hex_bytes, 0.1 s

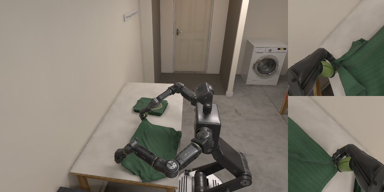R -70 1121 1544, -5 100 0, -99 -5 13, 0, tips 17 50 120, 27 59 126, 4 56 124, -12 52 122, -28 54 109. L -236 1123 1043, -6 100 2, 91 7 -42, 0, tips 15 -43 122, 16 -59 125, 4 -56 125, -13 -52 122, -27 -53 109. Base. Camera 1201, -3 49 87, 100 6 0

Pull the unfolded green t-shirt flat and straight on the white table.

7F07CD73B7C48087F7FFF8008008008008008008008008008008008008008008008208537378368157F7FFF800800800800800800800800800800800800800800800800800800
